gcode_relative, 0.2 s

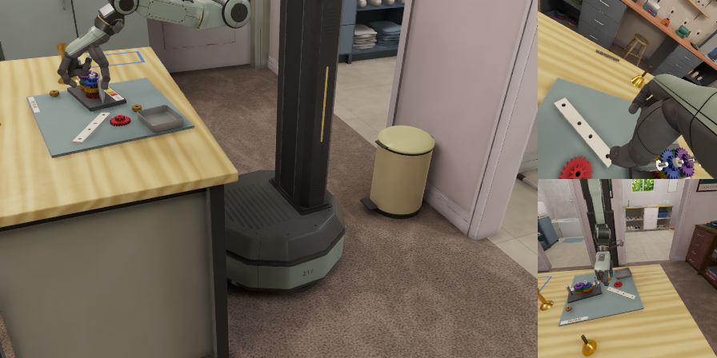R 632 38 860, 2 7 -100, 96 -28 0, 43, tips 20 11 148, 21 93 138, 8 53 90, -14 49 80. Base. Camera 820 1522 1418, -40 -76 -52, -89 45 2

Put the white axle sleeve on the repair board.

G91 G1 X-5.9 Y-23.5 Z8.2 A-0.1 B-0.2 C4.1 S30.2
M100 (thumb) 2.0 8.2 -14.0
M100 (index) 1.1 -6.5 -1.7
